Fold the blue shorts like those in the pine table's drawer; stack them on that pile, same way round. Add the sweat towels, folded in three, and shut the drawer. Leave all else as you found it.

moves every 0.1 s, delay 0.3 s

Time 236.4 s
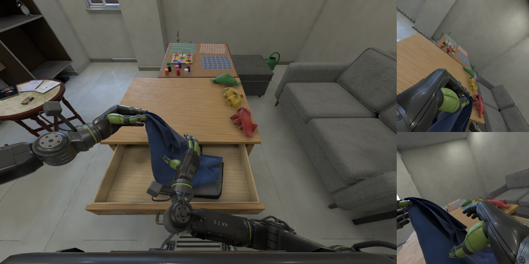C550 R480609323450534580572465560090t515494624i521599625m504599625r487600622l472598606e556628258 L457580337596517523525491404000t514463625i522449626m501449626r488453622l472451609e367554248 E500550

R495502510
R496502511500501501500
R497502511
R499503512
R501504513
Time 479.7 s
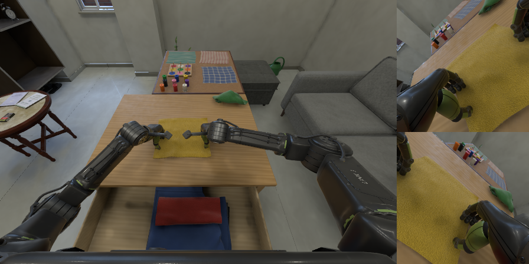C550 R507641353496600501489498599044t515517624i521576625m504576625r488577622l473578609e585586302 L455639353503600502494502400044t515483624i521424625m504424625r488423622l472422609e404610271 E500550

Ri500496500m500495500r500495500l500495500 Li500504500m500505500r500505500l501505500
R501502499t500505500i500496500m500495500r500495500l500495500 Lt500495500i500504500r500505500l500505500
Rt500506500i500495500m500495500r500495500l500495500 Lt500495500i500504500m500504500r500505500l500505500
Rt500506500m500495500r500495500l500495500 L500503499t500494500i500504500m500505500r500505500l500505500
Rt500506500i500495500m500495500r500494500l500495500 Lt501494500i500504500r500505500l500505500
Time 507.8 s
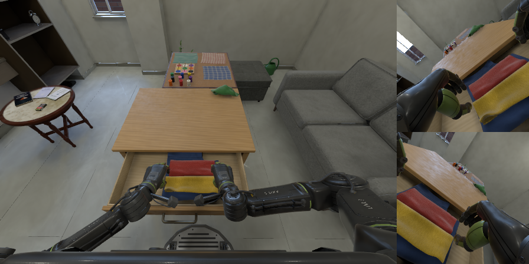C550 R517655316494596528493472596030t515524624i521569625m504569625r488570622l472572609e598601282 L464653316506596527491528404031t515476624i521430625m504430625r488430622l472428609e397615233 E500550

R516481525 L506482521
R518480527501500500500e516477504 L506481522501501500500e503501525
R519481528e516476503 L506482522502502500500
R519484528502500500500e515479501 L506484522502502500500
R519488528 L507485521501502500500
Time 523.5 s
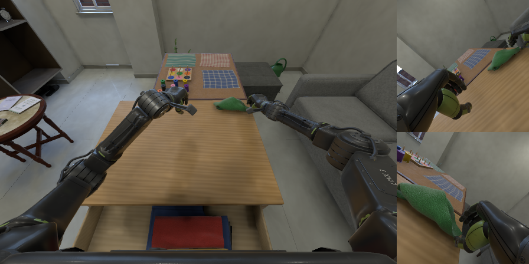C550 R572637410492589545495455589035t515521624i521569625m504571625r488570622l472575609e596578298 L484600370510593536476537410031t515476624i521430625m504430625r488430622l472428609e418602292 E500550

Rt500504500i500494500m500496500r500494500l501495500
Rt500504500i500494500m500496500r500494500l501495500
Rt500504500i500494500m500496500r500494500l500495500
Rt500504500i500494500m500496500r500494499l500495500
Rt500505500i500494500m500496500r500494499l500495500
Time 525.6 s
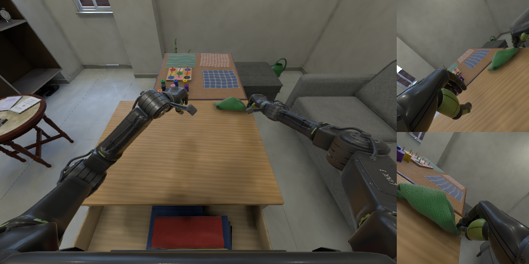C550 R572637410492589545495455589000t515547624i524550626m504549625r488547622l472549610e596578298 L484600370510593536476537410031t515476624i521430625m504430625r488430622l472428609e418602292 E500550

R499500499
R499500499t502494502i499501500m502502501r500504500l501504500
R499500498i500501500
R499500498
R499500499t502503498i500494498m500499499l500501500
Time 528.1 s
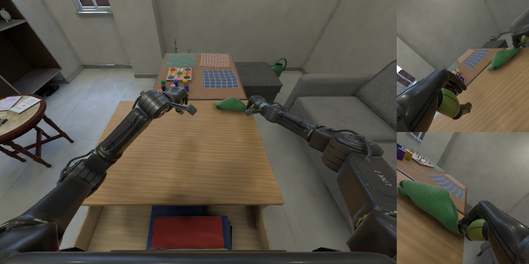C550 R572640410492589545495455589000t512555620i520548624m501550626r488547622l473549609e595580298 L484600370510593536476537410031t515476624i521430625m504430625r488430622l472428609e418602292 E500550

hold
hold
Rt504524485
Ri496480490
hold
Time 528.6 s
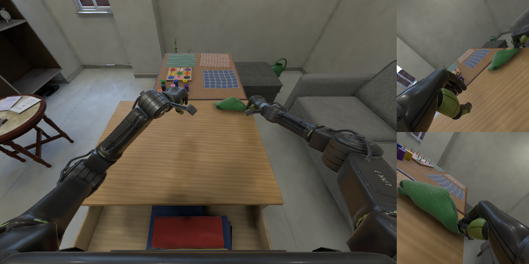C550 R572640410492589545495455589000t516555621i523550625m507550626r488547622l473549609e595580298 L484600370510593536476537410031t515476624i521430625m504430625r488430622l472428609e418602292 E500550

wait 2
R498496498
R498493497
R497488497
R497486496
R497487496
R497489496t499498500i498496499m497498499r500504500l500504500
R498491497501500499500t499495500i498497499m497499499
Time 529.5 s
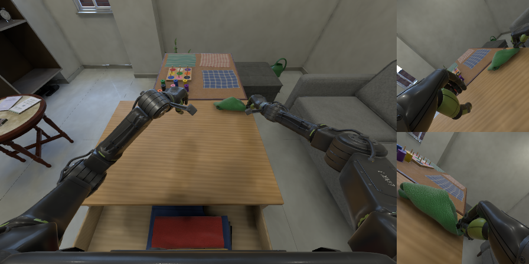C550 R571637409492589545495455589000t516555621i523550625m507550626r488547622l473549609e597578297 L484600370510593536476537410031t515476624i521430625m504430625r488430622l472428609e418602292 E500550

R498493498t498493501i499499500m497500500
Rt499490502i500501500m499501500
R499497499i501502501
Rt499492502m500501501
Rt499494501i501502501m500501501
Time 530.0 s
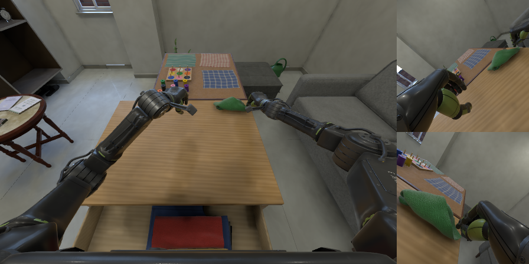C550 R570633408493589546495454589000t513553620i522549625m503550626r488550622l473553609e599576297 L484600370510593536476537410031t515476624i521430625m504430625r488430622l472428609e418602292 E500550

Rt498494501i502502501
Rt498494501
R499498499499501500500t497491502i502506502m499504501r499503500l499503500
R499497499498501500500t497479503i502516504m498515503r500508500l499510501
R498496499496500500500t496468503i503525505m499525503r500518500l499520500
R499496498494500499500t498470502i502524502m500522500r500521500l500517500
R499495498494501499500t501483500i499514500m501515499r500515500l501509500
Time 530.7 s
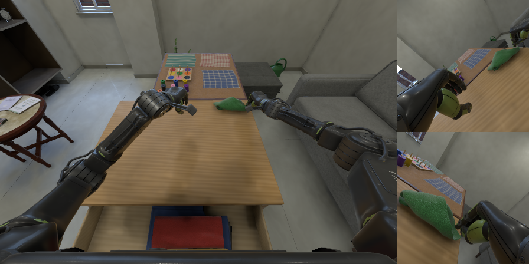C550 R570632408493589544495455589000t513546619i525553626m502553626r487554622l472557610e599575297 L484600370510593536476537410031t515476624i521430625m504430625r488430622l472428609e418602292 E500550

R500496498493501499500t502493500i498507499m502506498r500509500l501507499
R500497498493501500500t502498501i498507499l501505499
R500496498494501499500i498506498m501500499e492481509
R500498497494501499500t501501502i498507498
R500497498493501499500m500499500
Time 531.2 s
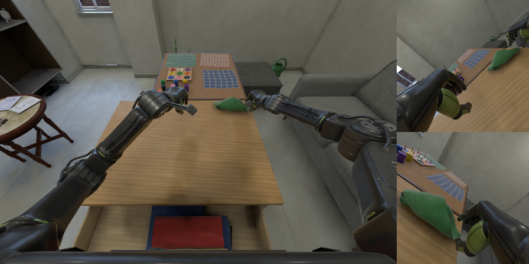C550 R570631408494594535496465594043t512516622i524572629m503577626r487575622l472576610e597566301 L484600370510593536476537410031t515476624i521430625m504430625r488430622l472428609e418602292 E500550

R501498498493502499500t501501501i499500498
R500497498494501499500
R500499497493501499500
R500499497493501499500t501501501i499499499e490496506
R499502496493501499500
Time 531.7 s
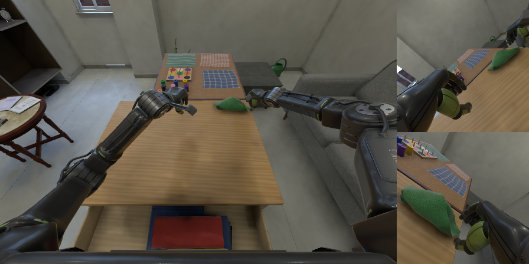C550 R571631407496597524498476597044t514517624i522577627m504576626r487576622l473578609e593559305 L484601370510593536476537410031t515476624i521430625m504430625r488430622l472428609e418602292 E500550

R500504497493501499500
R499506497495501500500t501500500
R500508497
R500508498
R499507499
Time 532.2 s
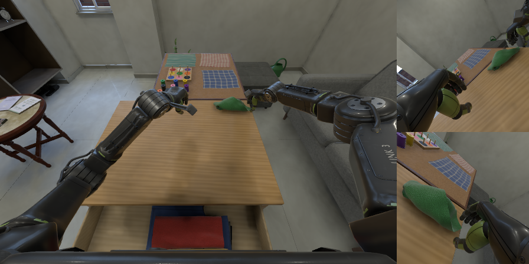C550 R572632406498599511499489599043t514518625i521575625m504576626r487576622l473578609e589559307 L484600370510593536476537410031t515476624i521430625m504430625r488430622l472428609e418601292 E500550

R499506499
R499504499
R500502499
R499500498
hold
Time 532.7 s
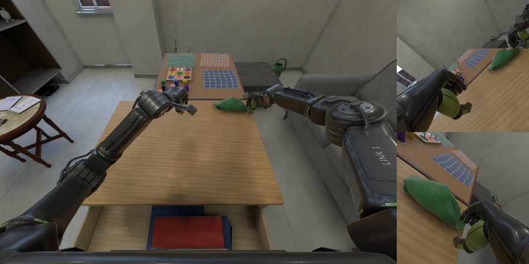C550 R572637406498599510500490599043t515518625i521575625m504576626r487576622l473578609e588562307 L484600370510593536476537410031t515476624i521430625m504430625r488430622l472428609e418601292 E500550

hold
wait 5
R500499497
R500500497
R499500498
R499501499
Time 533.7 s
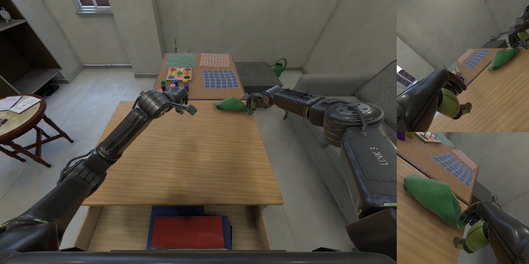C550 R572638406498599510500490599043t515518625i521575625m504576626r487576622l473578609e588562307 L484600370510593536476537410031t515476624i521430625m504430625r488430622l472428609e418601292 E500550

R499501499
R499502498
R499502498
R499501499
R499501499
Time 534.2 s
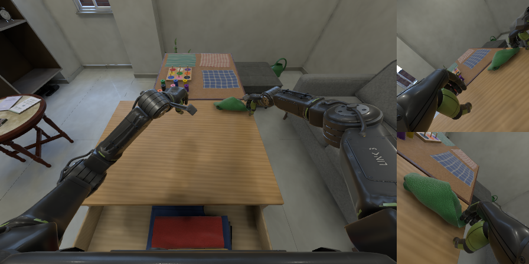C550 R572639405498599510500490599043t515518625i521575625m504576626r487576622l473578609e587563307 L484600370510593536476537410031t515476624i521430625m504430625r488430622l472428609e418601292 E500550

R499501498
R499502498
hold
hold
hold
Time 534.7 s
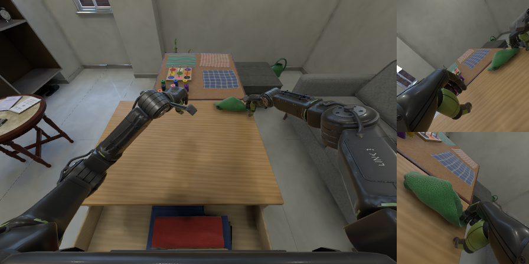C550 R572640406498599511500489599042t515518624i521575625m504576626r487576622l473578609e587564307 L484600370510593536476537410031t515476624i521430625m504430625r488430622l472428609e418602292 E500550

Rt500505500i500495500m500494500r500495500l500494500
R499502499
R499502500i500495500m500494500r500495500l500495500
R499503500t500505500i500495500m500494500r500495500l500495500
R499503500t500505500i500495500m500494500r500495500l500495500
R499503500i500494500m500494500r500495500l500495500
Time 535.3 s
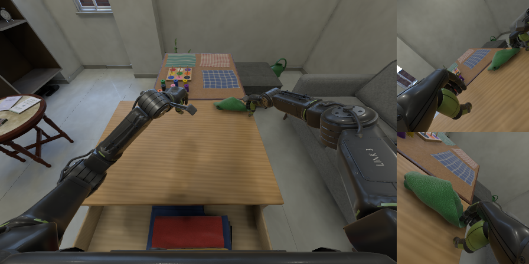C550 R572640406498599510500490599036t515520624i521571625m504571626r487572622l473573609e586565308 L484600370510593536476537410031t515476624i521430625m504430625r488430622l472428609e418602292 E500550

R499503501t500506500i500494500m500494500r500495500l500495500
R499503501t500507500i500494500m500494500r500495500l500495500
Rt500507500i500494500m500494500r500495500l500495500
R499503500t500508500i500494500m500493500r500494500l500495500
R499503501t500508499i500494499m500493499r500494500l500495500
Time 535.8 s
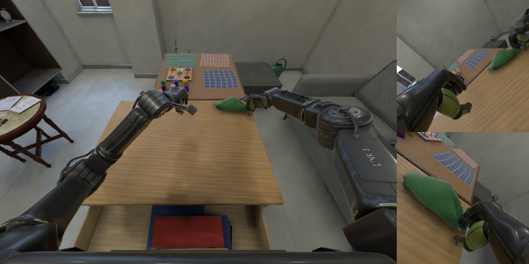C550 R571640407498599510500490599024t515523625i521562626m504561626r487564622l472565609e585566308 L484600370510593536476537410031t515476624i521430625m504430625r488430622l472428609e418602292 E500550

Rt500508499i500494499m501493499r500494500l500495500
R499502500t500508500i500495500m501494500r500494500l500495500
Rt500506500i500496500m500495500r500494500l500495500
R499502498t500506500i500496500m500496500r500494500l500495500
Rt500508499i500495499r500495500l501495500
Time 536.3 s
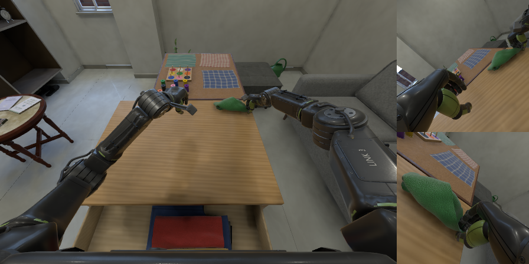C550 R571640408498599510500490599004t515533624i521553625m504551625r487555622l472557609e583567309 L484600370510593536476537410031t515476624i521430625m504430625r488430622l472428609e418602292 E500550

Rt500509499m500499500l501496500
Rt501514496i500494498m500496498
Rt503528489i499486494m501492496
Rt505539480i497479490m501489494
Rt504540479i496478489m501490494
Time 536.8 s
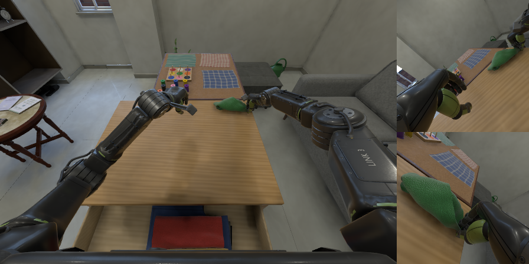C550 R571640408498599511500489599000t515536626i521551626m504548626r487547622l473549609e583567309 L484600370510593536476537410031t515476624i521430625m504430625r488430622l472428609e418602292 E500550

hold
hold
hold
R500501498
R499498497
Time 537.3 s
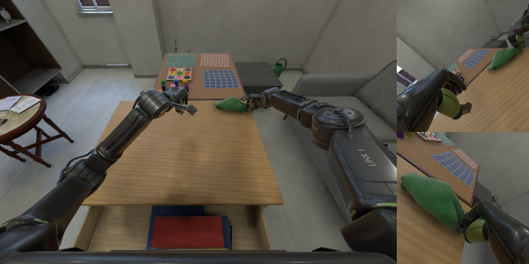C550 R571640408498599511500489599000t515540625i522551626m505544624r487547622l473549609e583567309 L484600370510593536476537410031t515476624i521430625m504430625r488430622l472428609e418602292 E500550

R499495496
R497490495
R496485495501500500500m500495497
R496483494502500499500
R496483494
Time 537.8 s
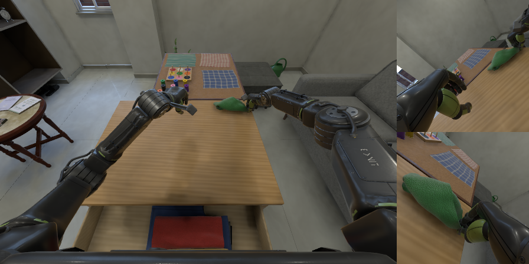C550 R570639407498599510500490599000t515541624i522551626m505542623r487547622l473549609e585564308 L484600370510593535476537410031t515476624i521430625m504430625r488430622l472428609e418601292 E500550

R495485495501500500500
R496487496
R497490496
R498492497501500500500
hold
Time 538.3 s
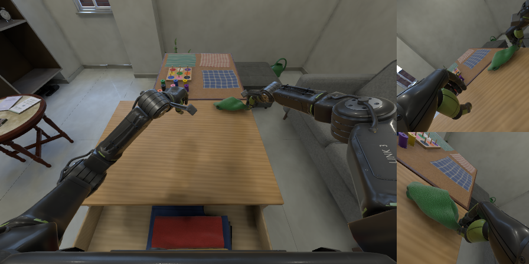C550 R568631405499599513500487599000t515541624i522551626m505542622r487547622l473549609e590557307 L484600370510593536476537410031t515476624i521430625m504430625r488430622l472428609e418601292 E500550

hold
hold
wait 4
R497493497 L497499496
R494487495501499500500 L494499493
R492479493502499500500e506484498 L489499490501501500500
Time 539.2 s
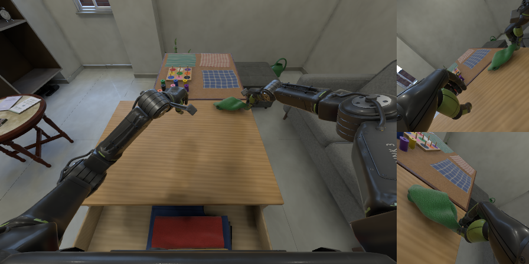C550 R568630405499599513500487599000t515541624i522551626m505542622r487547622l473549609e591556306 L484600370510593536476537410031t515476624i521430625m504430625r488430622l472428609e418601292 E500550

R490474491502499500500 L487499488
R488472491502499500500 L487499487501502500500
R488474490502499500500 L487499487
R489474490502499501500 L487498488500501499500
R488474489501499501500 L488499488500501499500
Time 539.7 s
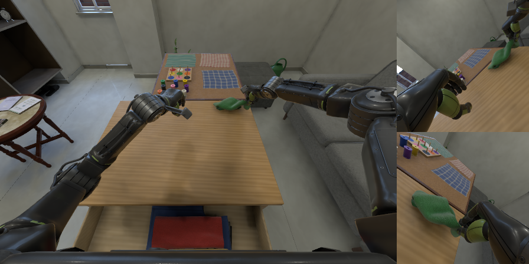C550 R564620402498599516498484599000t515541624i522551626m505542622r487547622l473549609e595549304 L479601365510592537474538411031t515476624i521430625m504430625r488430622l472428609e412603287 E500550

R488474489501499500500e504484495 L490499488501502500500
R487474489501498500500e502485497 L490499489
R487475489501498500500e502485496 L491499489500501500500
R486476489501499500500e502487496 L492498490500501500500
R486477488501499500500 L492498490501501500500
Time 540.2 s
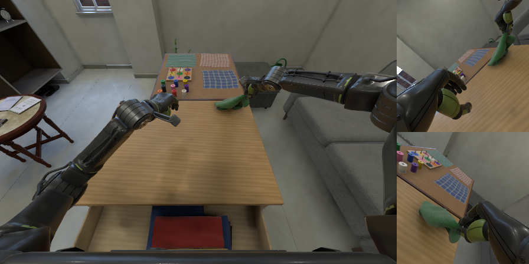C550 R558607398498598519496481598000t515541624i522551626m505542622r487547622l473549609e598540301 L473600360512592537472539412031t515476624i521430625m504430625r488430622l472428609e404603282 E500550

R486476488501499500500 L492498490501502500500
R486476487501499500500 L492499490
R485477487501499499500 L493499491500501499500
R485477487501499499500 L493498491500501499500
R484477487501499500500 L493498491501502500500
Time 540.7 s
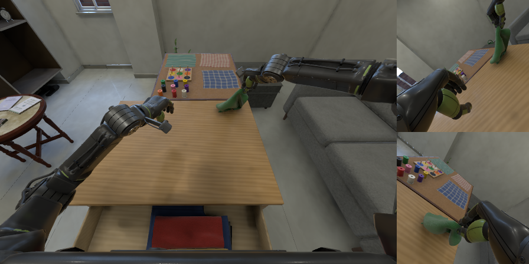C550 R551595392497598521494479598000t515542624i522551626m505542622r487547622l473549609e600534298 L469600355513592538470540413031t515476624i521430625m504430625r488430622l472428609e399602277 E500550

R485478487501499500500e497486497 L493498491
R485478486 L494498491500501500500
R484478486501499500500 L494498491500501499500
R483478486501499500500 L494498491501502499500
R484479486501499499500 L495498491
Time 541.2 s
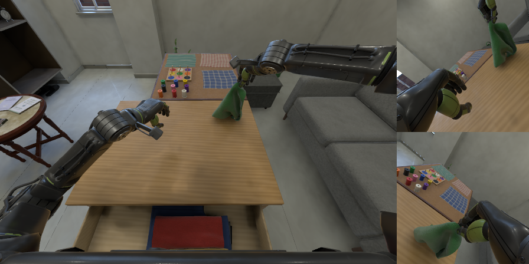C550 R543583386498597523492477597000t515542624i522552626m505542622r487547622l473549609e600527296 L465600351514591539468541415031t515476624i521430625m504430625r488430622l472428609e394601272 E500550

R484479486 L495498491501501500500
R484479486500499500500 L495498491500501500500
R484479486500498500500e494487497 L495498490500502500500
R483480486501498500500e493486497 L495498490
R483480485 L495498490501501499500
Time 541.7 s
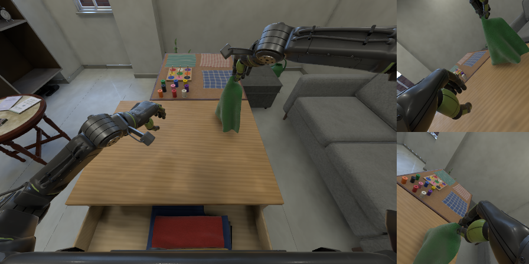C550 R534572379498597524491476597000t515542624i522552626m505542622r487547622l473549609e598521295 L462599346516591540467543416031t515476624i521430625m504430625r488430622l472428609e389599267 E500550

R483480485500499500500 L496498490501501499500
R483481486500498500500 L496498490501502500500
R483481486 L496498490501502500500
R483481485501499501500 L496498491
R484483486501498501500 L497498491501501499500
